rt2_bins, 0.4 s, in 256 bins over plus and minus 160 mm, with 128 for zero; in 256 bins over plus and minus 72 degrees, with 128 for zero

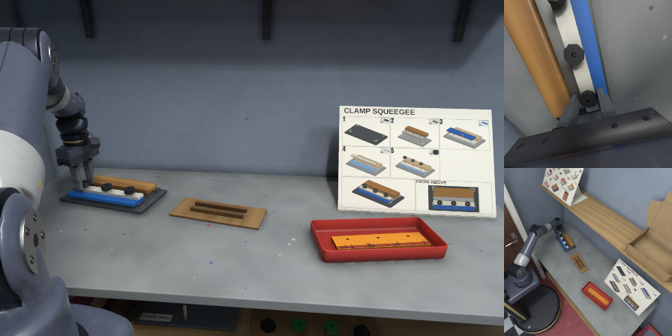R 647 259 51, 0 0 -100, -99 17 -1, 36. Base. Camera -174 -291 458, 92 7 -38, 8 -100 1

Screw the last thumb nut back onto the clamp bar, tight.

0 128 128 128 128 128 142 207 128 128 128
